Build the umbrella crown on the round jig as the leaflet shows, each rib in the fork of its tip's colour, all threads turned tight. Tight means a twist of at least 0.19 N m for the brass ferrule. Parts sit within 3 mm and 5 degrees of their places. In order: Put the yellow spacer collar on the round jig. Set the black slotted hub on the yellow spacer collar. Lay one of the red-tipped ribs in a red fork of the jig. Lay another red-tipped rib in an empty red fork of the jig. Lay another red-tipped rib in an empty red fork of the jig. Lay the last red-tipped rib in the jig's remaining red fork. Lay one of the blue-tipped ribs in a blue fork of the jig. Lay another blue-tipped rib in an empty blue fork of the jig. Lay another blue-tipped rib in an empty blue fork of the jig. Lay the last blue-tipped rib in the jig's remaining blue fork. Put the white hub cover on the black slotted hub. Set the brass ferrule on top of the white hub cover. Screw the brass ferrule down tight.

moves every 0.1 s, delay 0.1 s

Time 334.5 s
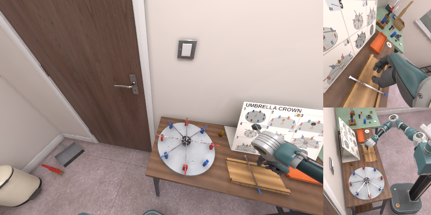C542 R624642302500600500598500482015t515532624i524562625m506562625r490540566l479539560e623567231

hold
hold
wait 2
R489505500
R480511500500499500500
R477517501500498500500e497506511
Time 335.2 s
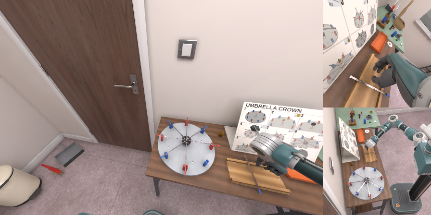C542 R623643302500600500598500482015t515532624i524562625m506562625r490540566l479539560e623568232

R481519501
R489517500500499500500
R495513499
R499506499
hold
